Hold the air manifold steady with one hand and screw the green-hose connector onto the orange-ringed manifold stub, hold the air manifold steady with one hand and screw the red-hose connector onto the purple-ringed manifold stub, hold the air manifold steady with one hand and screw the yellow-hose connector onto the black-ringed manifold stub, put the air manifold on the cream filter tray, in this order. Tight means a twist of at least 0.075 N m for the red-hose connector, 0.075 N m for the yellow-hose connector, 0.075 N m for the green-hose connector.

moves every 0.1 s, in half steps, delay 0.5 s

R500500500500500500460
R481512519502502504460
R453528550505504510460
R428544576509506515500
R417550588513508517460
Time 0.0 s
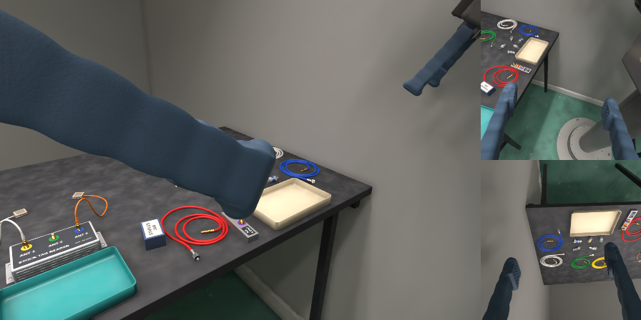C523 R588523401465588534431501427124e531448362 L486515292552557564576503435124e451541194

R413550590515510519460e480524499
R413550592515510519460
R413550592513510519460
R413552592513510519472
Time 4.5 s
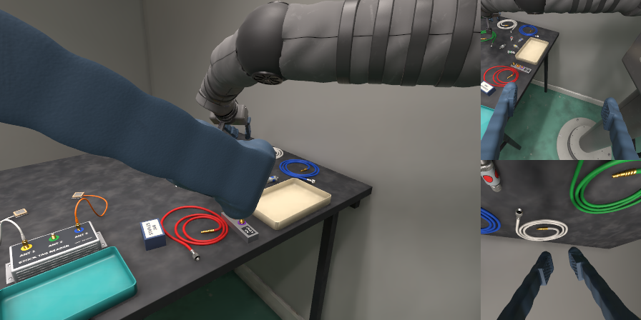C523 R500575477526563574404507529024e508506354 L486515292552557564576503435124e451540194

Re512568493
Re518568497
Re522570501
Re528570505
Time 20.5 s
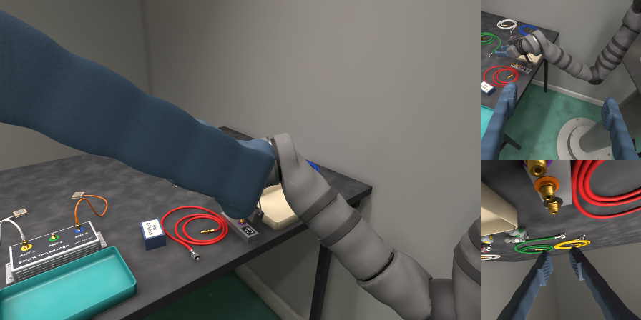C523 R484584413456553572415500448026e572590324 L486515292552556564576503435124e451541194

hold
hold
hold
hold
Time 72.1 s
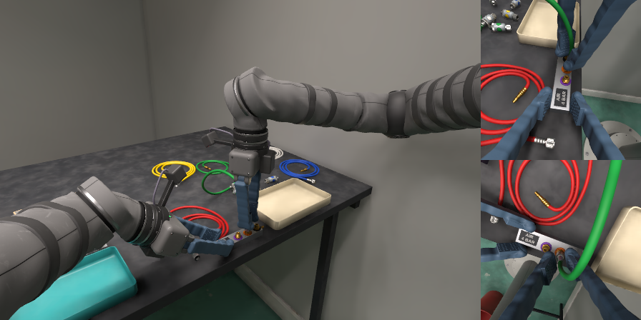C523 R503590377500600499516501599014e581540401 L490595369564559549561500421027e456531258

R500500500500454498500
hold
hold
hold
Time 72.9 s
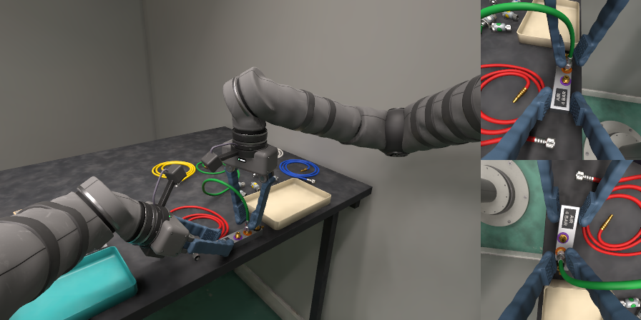C523 R503590377501600500418501558014e580546398 L490595369564559549561500421027e456531258

R500500500500622502500e505474514
R500500500500634500500e503472514
R500500500500636500500e503470514
R500500500500636500500e503470514
R500500500500636500500e503472514
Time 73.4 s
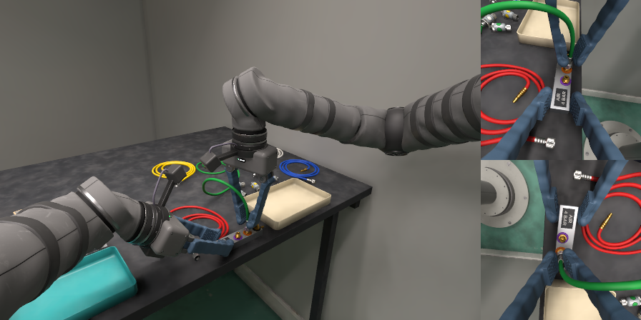C523 R503590377501600500428501569006e581544399 L490595369564559549561500421027e456531258

R500500502500636500500e503474512
R500500502500634500500e503474512
R500500502500628500500e501476510
R500500502502590500500
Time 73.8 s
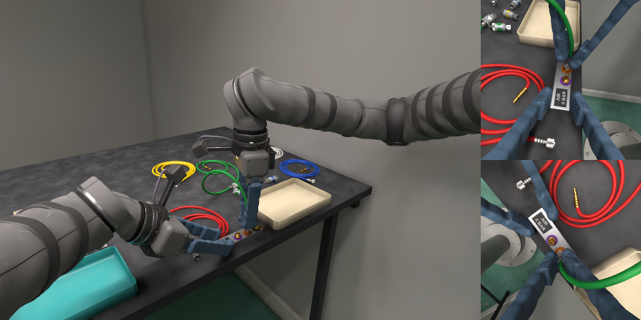C523 R503590377500600499499501600006e581539401 L490595369564559549561500421027e456531258

hold
R500500502502514500500
hold
hold
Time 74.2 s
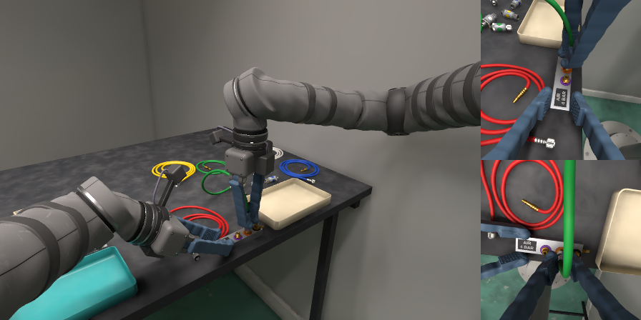C523 R503590377500600499572501569006e581535403 L490595369564559549561500421027e456531258

R500500502500498500510
R500500502500490500508
R500500500500452500500
R500500500500410500500
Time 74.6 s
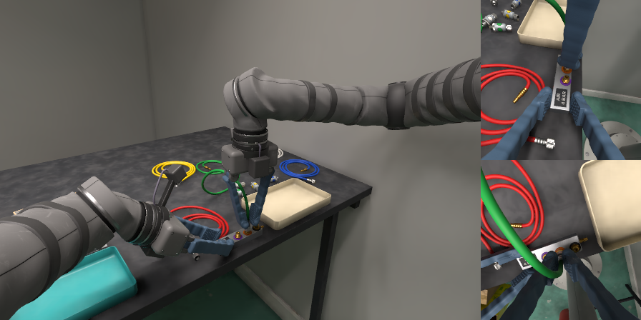C523 R503590377500600500589500545006e581534404 L490595370564559550561500421027e456531258

R500500498500378500500e501524490
R500500500500366500500e499530488
R500500500500364500500e499530486
R500500500500364498500e497528486
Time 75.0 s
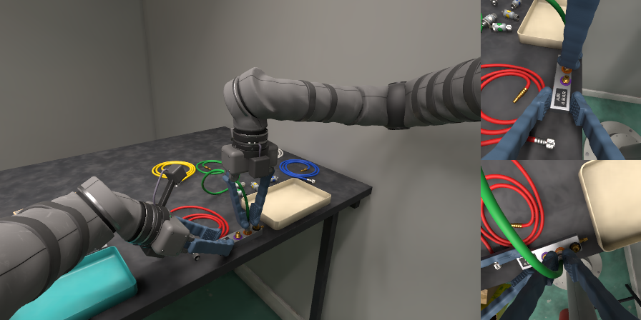C523 R503590377500600500586500552016e582534403 L490595369564559549561500421027e456531258

R500500500500364498500e495528486
R500500500500364498500e495530484
R500500500502364500500e497530484
R500502500500372500500e497530484
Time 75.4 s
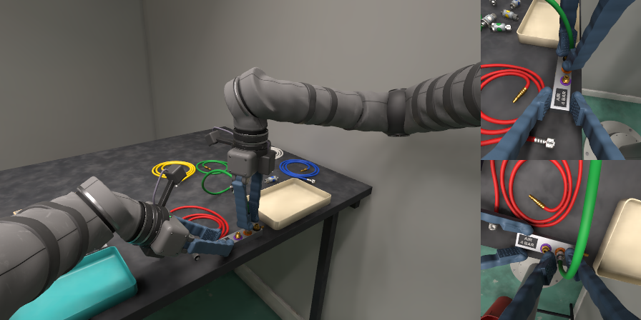C523 R503590377500600499526501596014e582538402 L490595369564559549561500421027e456531258

R500500500500410500500e497522488
hold
R500500500502486500500
hold
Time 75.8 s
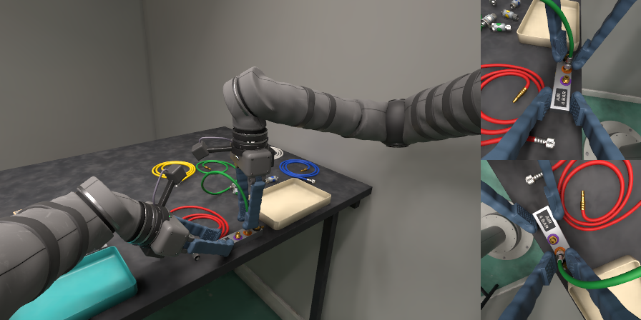C523 R503590377501600499447501585014e581543399 L490595369564559549561500421027e456531258

hold
R500500500500502500486
R500500500500510500500
R500500500500546500500
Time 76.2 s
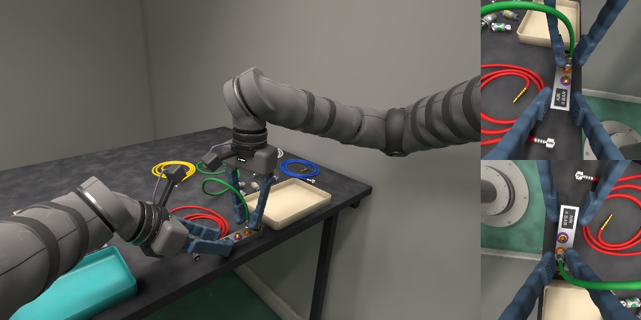C523 R503590377501600499418501558014e580546397 L490595369564559549561500421027e456531258

R500500500500590500500e503478512
R500500500500622500500e503472516
R500500500500632502500e503470516
R500498500500634502500e505470516
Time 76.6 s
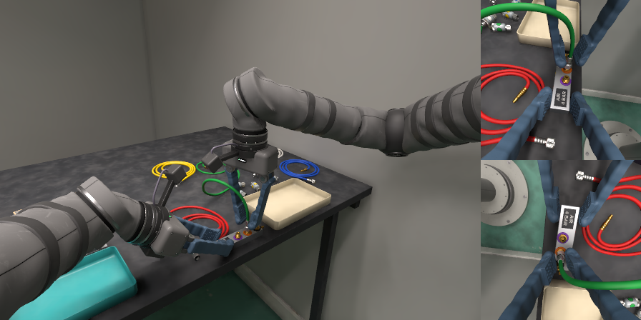C523 R503590377500600500419500559014e580546397 L490595369564559549561500421027e456531258

R500498500500636502500e505470514
R500498500498636502500e503472514
R500498500500636502500e503472512
R500498502500636502500e503474512
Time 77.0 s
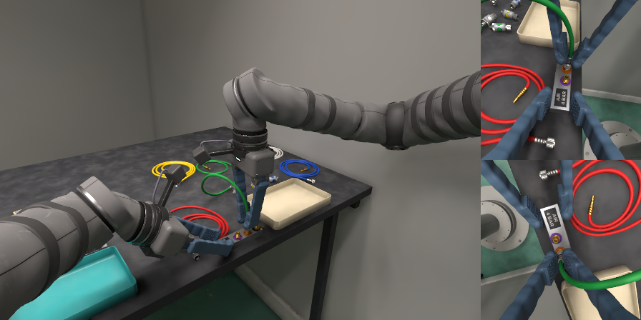C523 R503590377501600500468500595006e581542400 L490595369564559549561500421027e456531258

R500498502500628500500e501476510
R500498502500590500500
R500500502500546500500
hold
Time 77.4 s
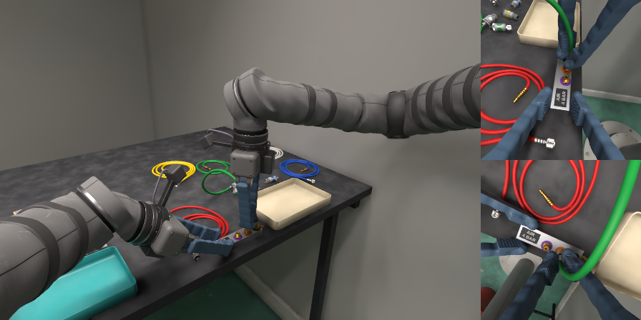C523 R503590377500600500548500588006e581537402 L490595369564559550561500421027e456531258

hold
hold
R500498502500498500510
R500498502500490500508
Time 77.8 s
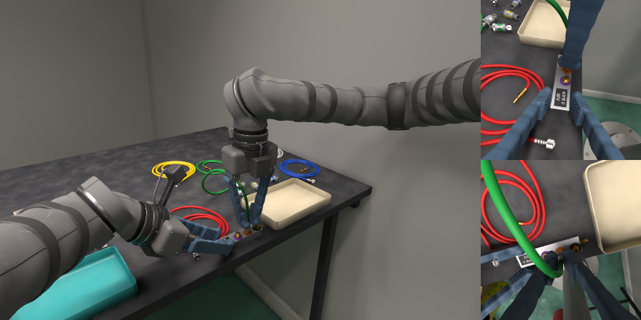C523 R503590377500600500589500546006e581534404 L490595370564559550561500421027e456531258

R500498502500452500500
R500498500500410500500
R500500498500378500500e501524490
R500502498500366500500e499530488
R500502500500364500500e497530486
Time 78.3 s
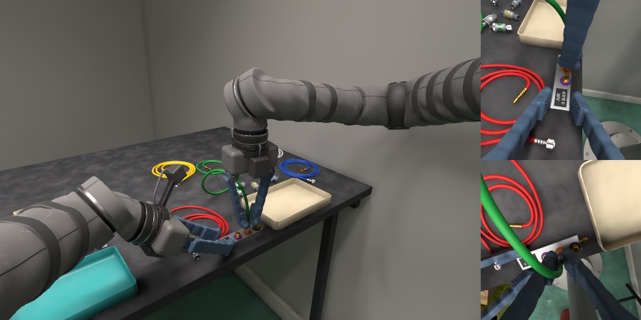C523 R503590377500600499589500546006e581534404 L490595370564559550561500421027e456531258

R500502500500364498500e497528486
R500500500500364498500e495528486
R500500500500364498500e495530484
R500500500502366500500e497530484
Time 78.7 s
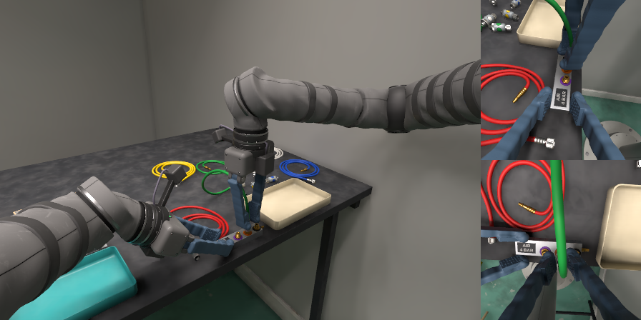C523 R503590377500600499545501589014e582537402 L490595369564559549561500421027e456531258

R500500500502372500500e497530484
R500500500500410500500
hold
R500500500500486500500
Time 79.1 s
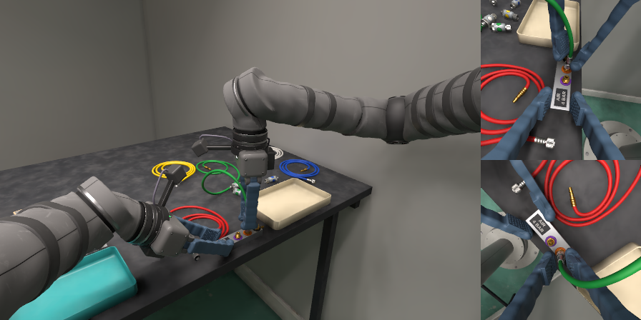C523 R503590377501600499465501594014e581542400 L490595369564559549561500421027e456531258

hold
hold
R500500500500502500486
R500502500500510500500
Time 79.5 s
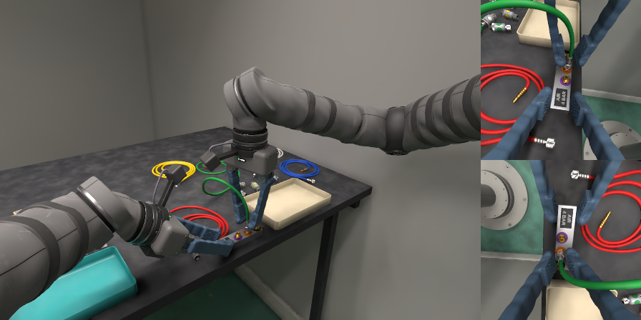C523 R503590377500600499419501558014e581546398 L490595369564559549561500421027e456531258

R500500500500546500500
R500500500500590500500e501478512
R500500500500622500500e501472514
R500500500500634500500e503472514
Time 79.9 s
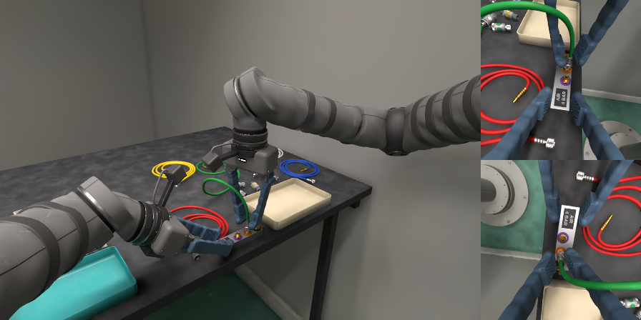C523 R503590377500600500418500558014e581546398 L490595369564559549561500421027e456531258

R500500500500636500500e503470514
R500500500500636500500e503470514
R500500500500634500500e503472514
R500500502500634500500e503474512
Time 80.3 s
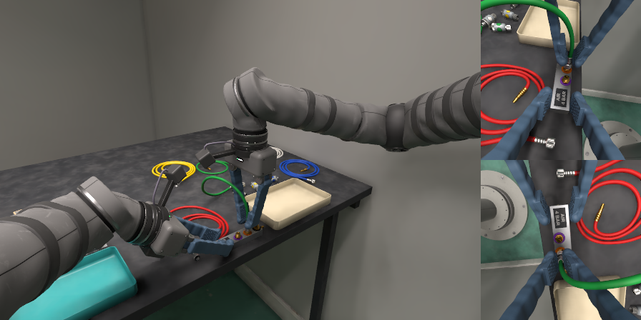C523 R503590377500600500450501586006e581543399 L490595369564559549561500421027e456531258

R500500502500636502500e503474510
R500498502500628502500e503476510
R500498502502590500500e502484506
R500498502500546500500
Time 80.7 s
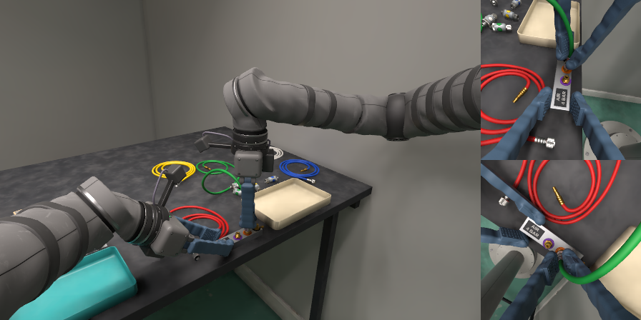C523 R503590377500600499529501596006e581538402 L490595369564559549561500421027e456531258

hold
hold
hold
R500500500500498500510
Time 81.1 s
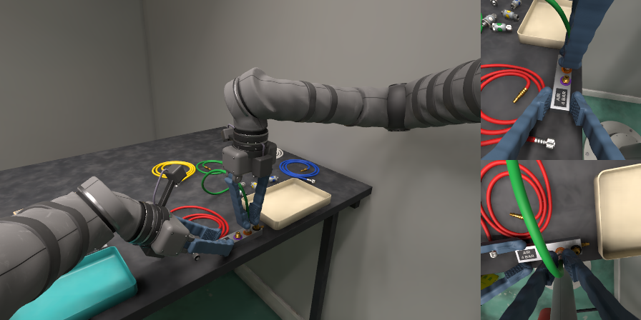C523 R503590377500600499586501551006e582534404 L490595370564559550561500421027e456531258

R500500500500490500508
R500500500500452500500
R500498500500410500500
R500500500500378500500e498522492
R500500500500368500500e499526488
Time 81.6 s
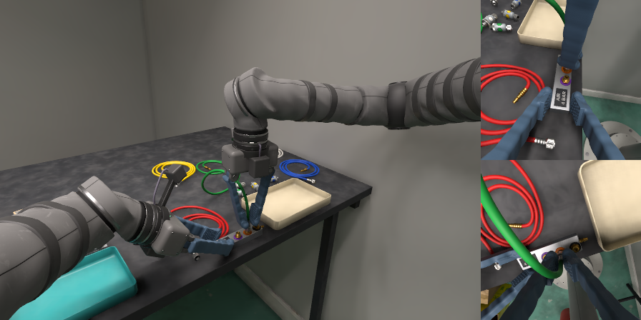C523 R503590377500600499589501545006e582534404 L490595370564559549561500421027e456531258

R500500500500366500500e497530488
R500500500502364500500e497528488
R500500500502364498500e495528486
R500500500502364498500e495530486
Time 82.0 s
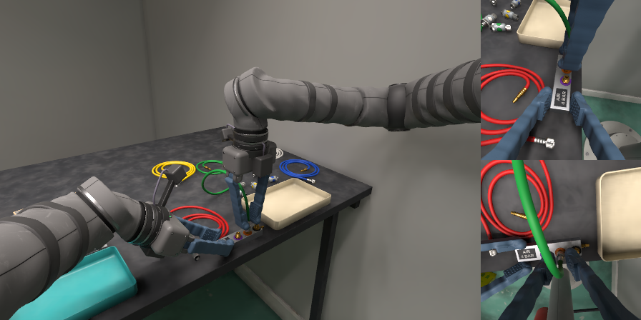C523 R503590377500600499562501578014e582535403 L490595369564559549561500421027e456531258

R500500500500364498500e495530484
R500502500500372500500e497530484
R500500500500410500500e499520488
hold
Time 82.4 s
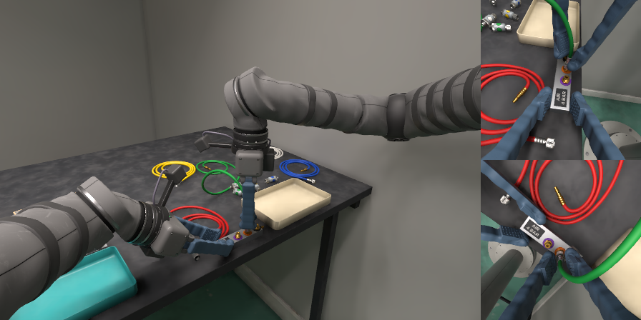C523 R503590377500600499485501599014e581540401 L490595369564559549561500421027e456531258

R500500500
hold
hold
R500500500500500500486
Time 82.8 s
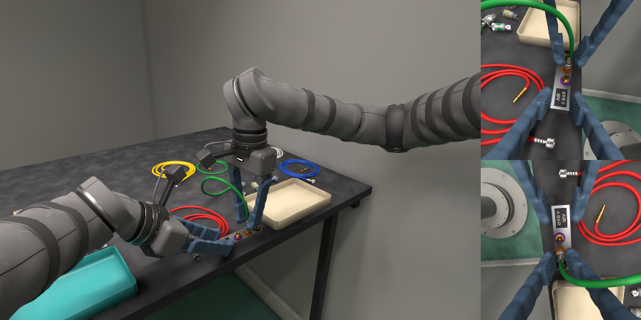C523 R503590377500600499422501563014e581545398 L490595369564559549561500421027e456531258

R500500500500508500500
R500500500500546500500
R500500500500590500500e501478512
R500500500500622500500e503472514
R500500500500632500500e503472514
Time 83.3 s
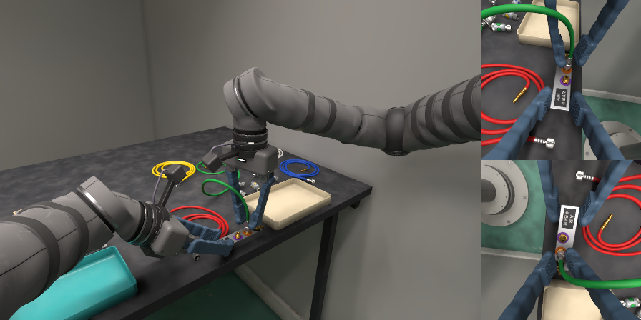C523 R503590377500600500418500558014e581546398 L490595369564559549561500421027e456531258

R500498500500634502500e503470514
R500498500500636502500e503472514
R500498500500636502500e503472512
R500498502500636500500e503474512
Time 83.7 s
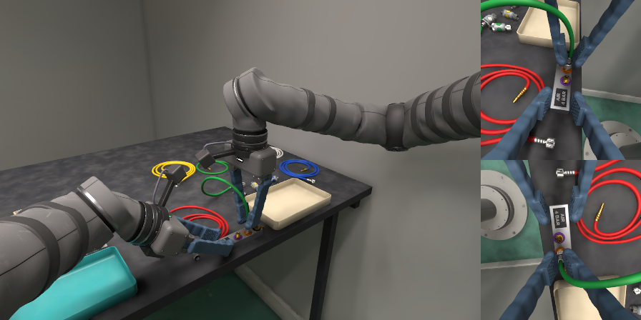C523 R503590377501600500450501587006e581543399 L490595369564559549561500421027e456531258

R500498502500636502500e501474512
R500500502500628502500e501476510
R500500502500590502500
R500498502500546500500
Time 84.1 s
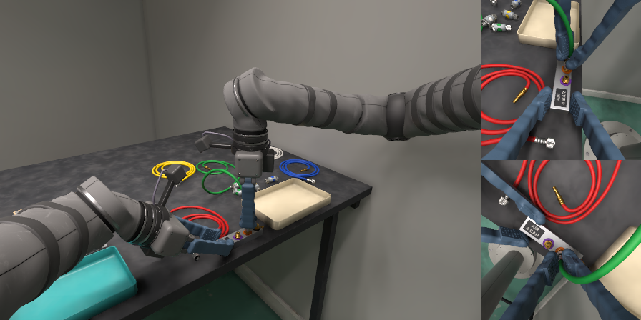C523 R503590377500600500529500596006e581538402 L490595369564559549561500421027e456531258

hold
hold
hold
R500500500500498500510
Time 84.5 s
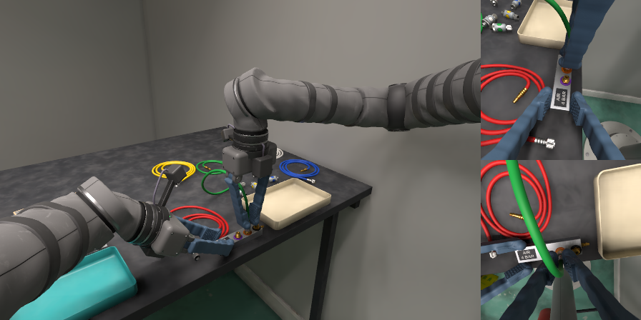C523 R503590377500600499586501551006e582534404 L490595370564559550561500421027e456531258

R500500500500490500508
R500500500500452500500
R500498502500410500500
R500498500500378500500e499524490
R500500500500368498500e499528488
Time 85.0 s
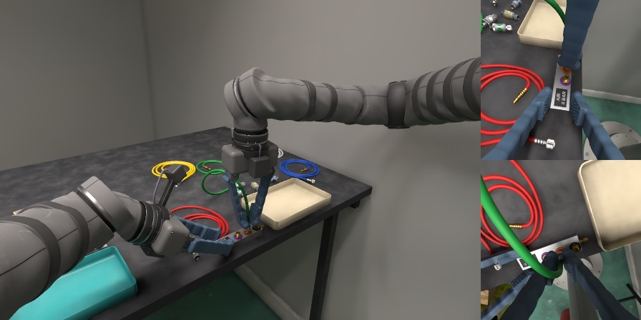C523 R503590377500600499589500545006e582533404 L490595370564559550561500421027e456531258

R500500500500364498500e497530486
R500500500500364500500e497528488
R500502498500364500500e497528486
R500502500502364500500e497530486
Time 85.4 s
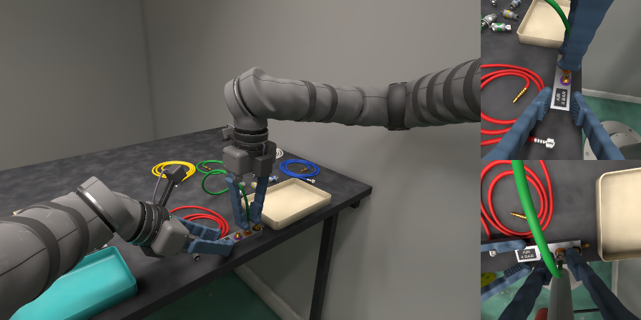C523 R503590377500600499563501578014e582535403 L490595369564559549561500421027e456531258

R502500500502364498500e495530484
R500500500502372498500e495530484
R500500500500410500500
R500502500500454500500
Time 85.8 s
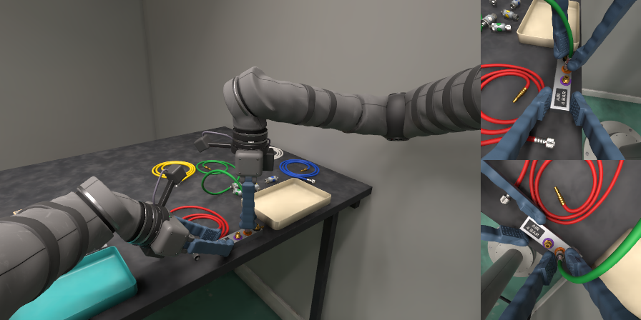C523 R503590377500600499485501599014e581540401 L490595369564559549561500421027e456531258

R500500500
hold
hold
R500500500500502500486
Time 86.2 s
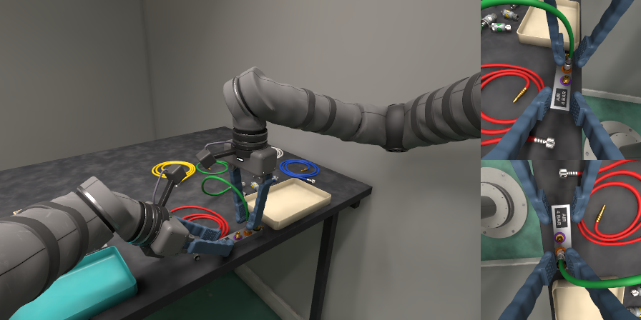C523 R503590377501600500422501563014e581545398 L490595369564559549561500421027e456531258

R500500500500510500500
R500500500500546500500
R500500500500590500500e501478512
R500500500500622500500e503472514
R500500500500632500500e503472514
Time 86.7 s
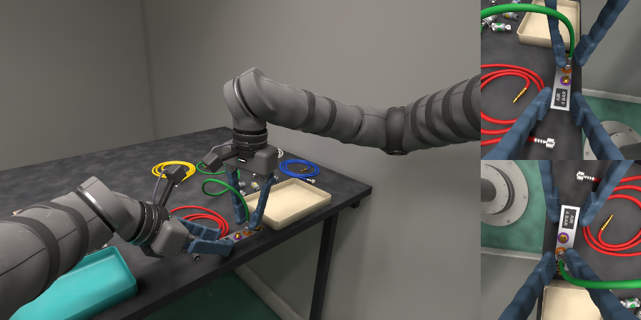C523 R503590377500600500418500558014e581545398 L490595369564559549561500421027e456531258

R500500502500634500500e503470514
R500500502500636502500e503472514
R500500502500636502500e503472512
R500498500500636502500e503474512
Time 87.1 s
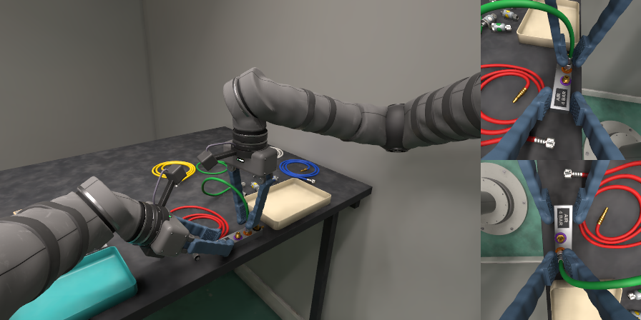C523 R503590377501600500441501581006e581542399 L490595369564559549561500420027e456531258

R500498500500636500500e501474510
R500498500500628500500e501476510
R500500502500590500500
R500500502500546500500
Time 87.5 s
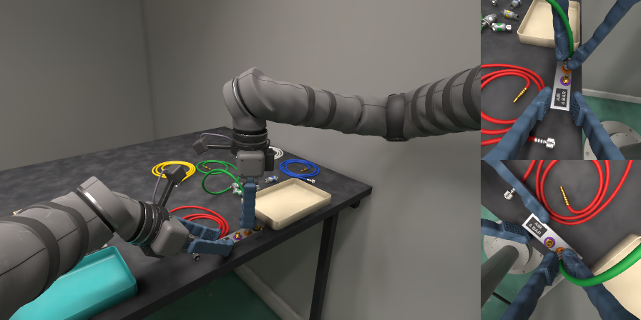C523 R503590377500600499519501598006e581537402 L490595369564559549561500421027e456531258

hold
hold
hold
R500498500502500500510
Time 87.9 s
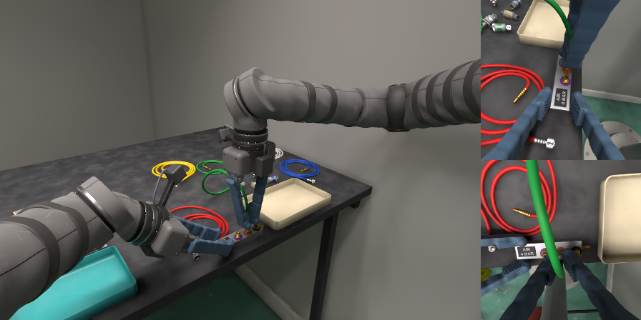C523 R503590377500600499583500555006e581533404 L490595369564559549561500421027e456531258

R500498500502492500508
R500498500500454500500
R500500502500410500500
R500500500500378500500e501524490
R500502498500366500500e499530488
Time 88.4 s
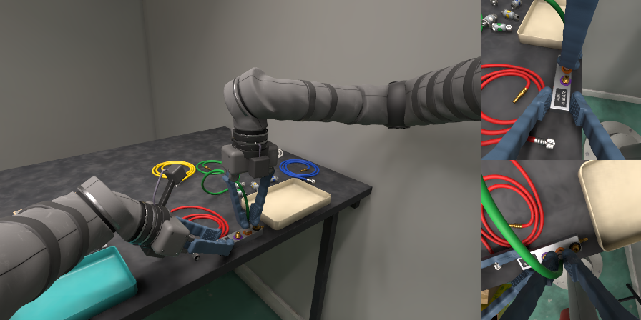C523 R503590377500600499589501545006e582533404 L490595370564559550561500421027e456531258

R500500498500364498500e497530486
R502500500500364498500e497528488
R500500500500364498500e497528486
R500500500500364500500e497528486
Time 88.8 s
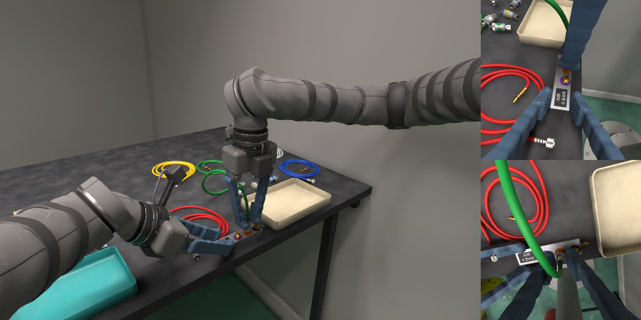C523 R503590377500600499570501571014e582535403 L490595369564559549561500421027e456531258

R500502500502364500500e497530484
R500500500502372500500e497530484
R500500500502410500500
hold
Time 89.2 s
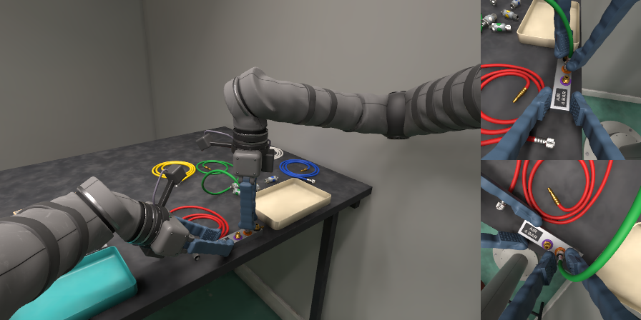C523 R503590377500600499496501600014e581540401 L490595369564559549561500421027e456531258

R500500500500486500500
hold
hold
R500500500500502498486
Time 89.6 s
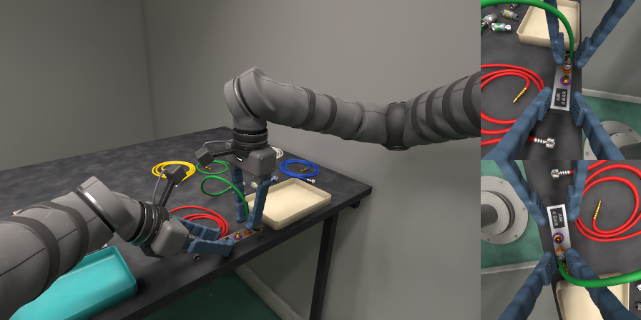C523 R503590377500600500426500567014e581545398 L490595369564559549561500421027e456531258

R500500500500510500500
R500500500500546500500
R500500500500590500500e503480512
R500500500500622500500e503472514
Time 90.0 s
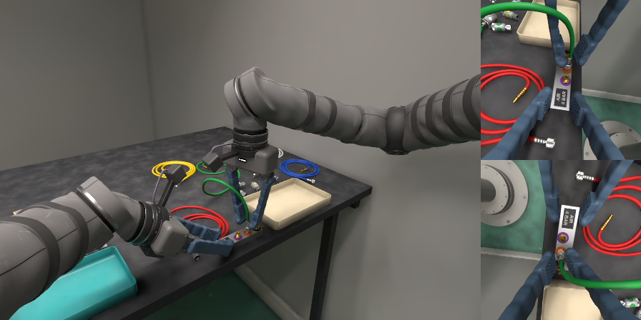C523 R503590377500600500418500557014e581545398 L490595369564559549561500421027e456531258

R500500500500632500500e503472514
R500500500500634502500e503470514
R500500500500636502500e503472514
R500498500500636500500e503472512
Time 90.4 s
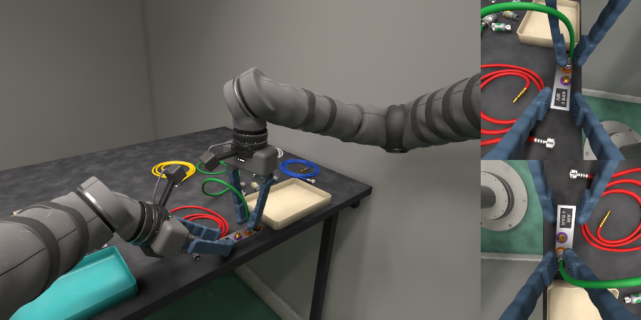C523 R503590377501600500434501575006e581543399 L490595369564559549561500421027e456531258

R500498502500636500500e501474512
R500498502500636500500e501474510
R500500502500630502500e503476510
R500500502500590502500e504484506
